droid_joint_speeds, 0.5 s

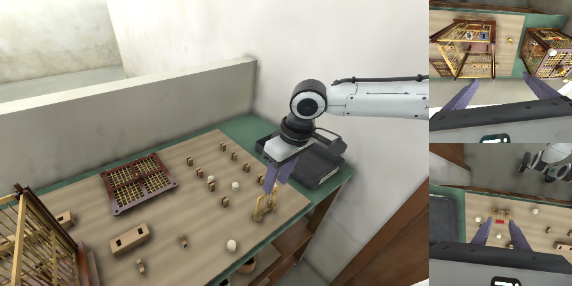R joints 118 71 -124 115 93 -76 32, 417 -344 167, 8 1 -100, -17 99 0, 48. L joints 142 82 -89 130 101 -114 66, 340 382 430, 47 18 -87, -35 94 0, 128. Torso joints 405. Base. Head -25 37. Camera 149 -37 588, 72 -34 -60, -42 -91 0

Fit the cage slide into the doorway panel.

[-0.17, -0.01, 0.01, -0.02, -0.10, 0.11, 0.02, 0.62, 0.00, 0.00, 0.00, 0.00, 0.00, 0.00, 0.00, 0.00, 0.000, 0.000, 0.000, 0.000, 0.00, 0.00]
